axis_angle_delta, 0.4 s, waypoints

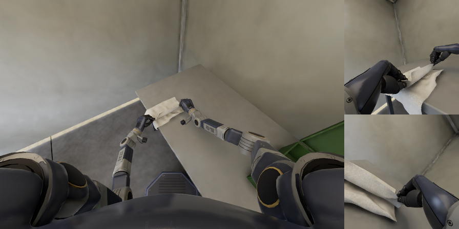R 645 -66 47, 58 29 -76, 68 34 65, 0, tips 12 42 125, 22 48 125, 4 51 127, -12 47 122, -28 48 110. L 519 140 43, 57 -54 -62, -76 -6 -64, 0, tips 16 -42 125, 25 -50 126, 4 -49 126, -12 -47 122, -28 -49 109. Base. Head 0 57. Camera 103 0 751, 54 0 -84, 0 -100 0

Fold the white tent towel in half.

right position: -1.1 -0.5 -1.0; rotation: 0.45 -0.89 0.00 1.9; thumb: 0.5 2.2 -0.8; index: -0.2 -1.0 -0.4; middle: 0.1 -0.8 -0.3; ring: 0.0 0.0 0.0
left position: -1.4 -0.6 -0.9; rotation: 0.00 -1.00 0.01 1.9; thumb: 0.2 -2.2 -0.9; index: -0.5 1.3 -0.6; middle: 0.0 0.7 -0.4; ring: 0.0 0.0 0.0; little: 0.0 0.0 0.0
base: 0.0 0.0 0.0
head: 0.2 -0.1
